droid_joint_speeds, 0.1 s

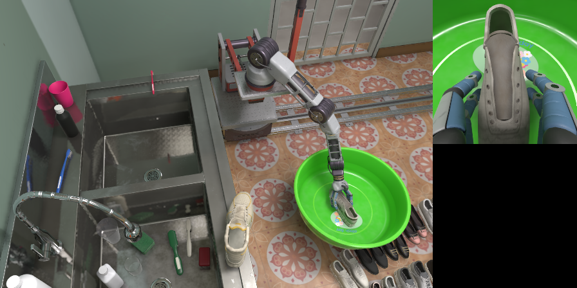R joints -43 111 47 62 -29 60, 898 391 265, 69 5 -72, 9 -100 1, 79, tips 19 -49 151, 18 45 152, -18 48 151, -18 -49 151. Torso joints 292. Base. Camera 1707 -461 2147, -59 8 -80, 17 99 -2

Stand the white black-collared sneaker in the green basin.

[0.00, 0.00, 0.00, 0.00, 0.00, 0.00, 0.00, 0.000, 0.000, 0.000, 0.000, 0.032, -0.008, 0.000, 0.036, -0.008, 0.000, -0.027, -0.007, 0.000, 0.000, 0.000, 0.00]
